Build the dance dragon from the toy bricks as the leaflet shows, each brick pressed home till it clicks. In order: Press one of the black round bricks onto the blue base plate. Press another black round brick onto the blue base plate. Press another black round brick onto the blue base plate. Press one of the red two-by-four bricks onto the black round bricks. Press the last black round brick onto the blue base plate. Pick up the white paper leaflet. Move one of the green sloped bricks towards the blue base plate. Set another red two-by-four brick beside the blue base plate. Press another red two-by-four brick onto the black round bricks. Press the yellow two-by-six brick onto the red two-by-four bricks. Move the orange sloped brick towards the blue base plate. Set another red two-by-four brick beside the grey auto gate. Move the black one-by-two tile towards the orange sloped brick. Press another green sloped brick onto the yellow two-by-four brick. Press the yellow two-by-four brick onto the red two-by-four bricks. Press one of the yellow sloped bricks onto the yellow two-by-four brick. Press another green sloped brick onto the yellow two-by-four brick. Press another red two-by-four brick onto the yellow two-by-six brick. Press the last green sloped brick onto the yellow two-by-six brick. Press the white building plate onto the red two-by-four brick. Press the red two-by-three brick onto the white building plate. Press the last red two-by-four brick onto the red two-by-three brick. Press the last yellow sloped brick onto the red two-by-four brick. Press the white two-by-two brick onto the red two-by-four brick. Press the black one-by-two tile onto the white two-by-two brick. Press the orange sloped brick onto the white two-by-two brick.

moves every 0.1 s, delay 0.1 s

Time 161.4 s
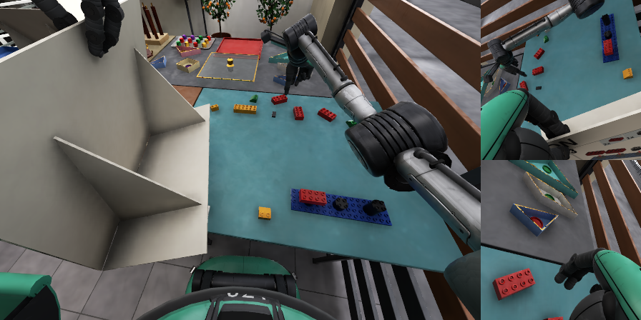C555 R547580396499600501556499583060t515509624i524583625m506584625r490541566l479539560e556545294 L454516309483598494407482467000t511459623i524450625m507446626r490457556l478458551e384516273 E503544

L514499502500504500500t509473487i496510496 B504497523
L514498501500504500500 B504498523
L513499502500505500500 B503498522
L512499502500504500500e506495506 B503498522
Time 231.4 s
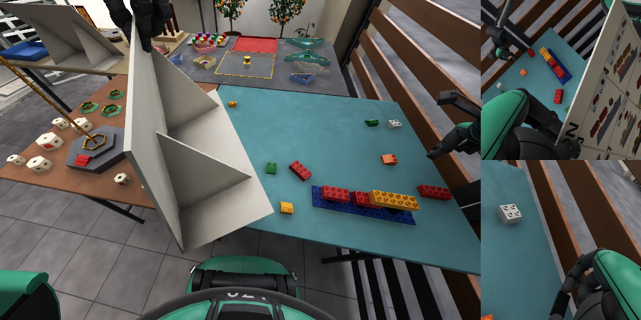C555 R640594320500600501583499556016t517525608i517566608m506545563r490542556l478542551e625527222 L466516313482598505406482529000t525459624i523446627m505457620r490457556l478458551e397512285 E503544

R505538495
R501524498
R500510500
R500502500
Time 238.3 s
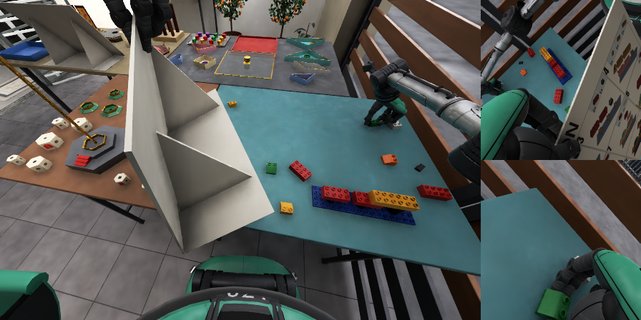C555 R627602370500600502600500509031t515523624i524569626m506569625r490540566l479539560e593541282 L466516313482598505406482529000t525459624i523446627m505457620r490457556l478458551e397512285 E503544

Rt500501500i500494500m500495500
Rt500507499i499496499m500497499
Rt501518495i499493497m500493497r500500497l500500498
Rt503529491i498488496m500489495
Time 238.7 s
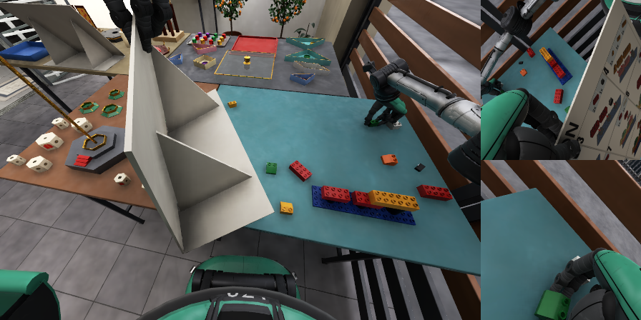C555 R627602370500600502600500509028t515524624i524566625m506566625r490540565l479539559e593541282 L466516313482598505406482529000t525459624i523446627m505457620r490457556l478458551e397512285 E503544

Rt503529490i498487496m500488495r500500497l501500497
R500499500i498485496m500487495r500500497
R500497500r500500497l501501497
R499488500r500500497
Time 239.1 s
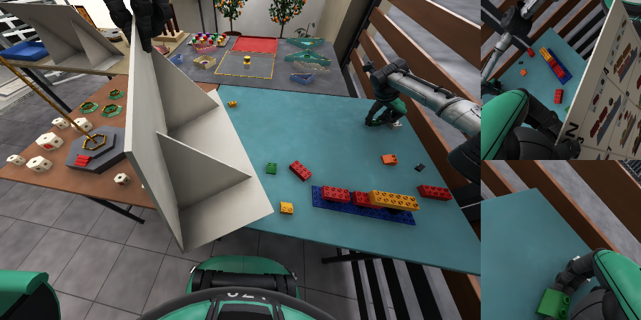C555 R627602370500600502600500509026t515526624i524566626m507566625r490540561l479539556e593540282 L466516313482598505406482529000t525459624i523446627m505457620r490457556l478458551e397512285 E503544

R499476499500499500500i498485495r500500497l500500498
R492468496500494500500l500500498
R482466492500487500500r500501497l500500498
R474467490499482500500
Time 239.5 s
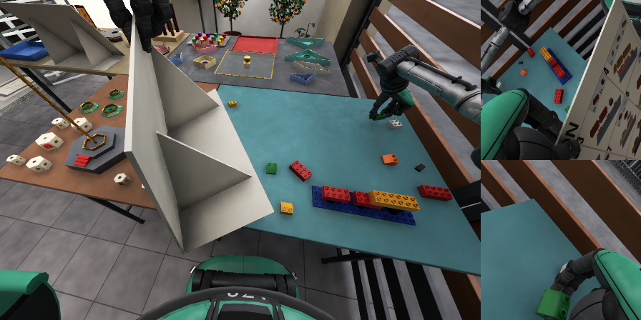C555 R624590369500600502598499518026t515525624i524566625m507566625r491540558l479540553e600536277 L466516313483598505406482529000t525459624i523446627m505457620r490457556l478458551e397512285 E503544

R472468488499480500500e526486477
R471468489500480501500t503528490r499501499l500501499
R471469488500480501500
R470468489499479501500
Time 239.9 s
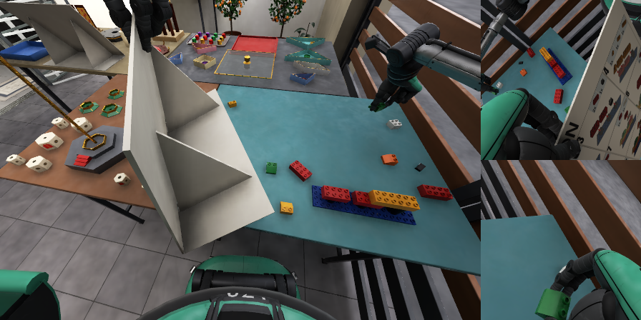C555 R612577364500600502589499545026t515526624i524566625m507566625r490542556l479541552e609531268 L466516313483598505406482529000t525459624i523446627m505457620r490457556l478458551e397512285 E503544

R469467488499478501500m499486494r500502499l500501499
R467465487499476501500
R464463486500474500500
R461459486500472500500
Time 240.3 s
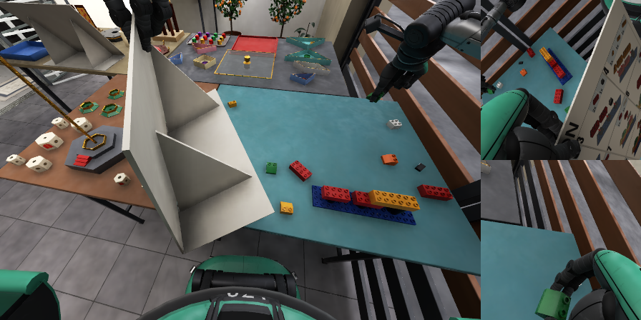C555 R598563359500600502570498572026t515526624i524566625m507566625r490543556l478542551e614528262 L466516313482598505406482529000t525459624i523446627m505457620r490457556l478458551e397512285 E503544

R459457485499471501500e506486490
R457454484499470501500
R455453483499469501500
R454453483500468501500
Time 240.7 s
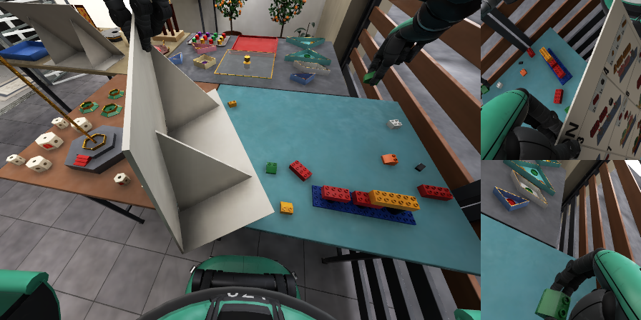C555 R580545352500600502534498594026t515525624i524566625m507566625r490543556l478542551e616522259 L466516313482598505406482529000t525459624i523446627m505457620r490457556l478458551e397512285 E503544

R454452483500468501500
R456453484500469501500
R457455484499470501500
R464462487499474501500e490484511
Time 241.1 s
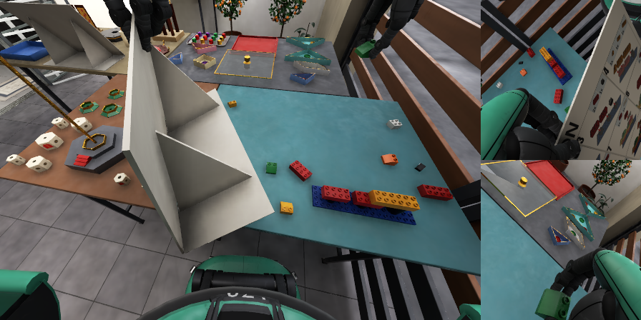C555 R562526345500600502491498600026t515525624i524566625m507566625r490543556l478542551e613518263 L466516313482598505406482529000t525459624i523446627m505457620r490457556l478458551e397512285 E503544

R473471490500480500500e492487508
R484483494500489500500e495493505
Re497500504
R500498500500499501500
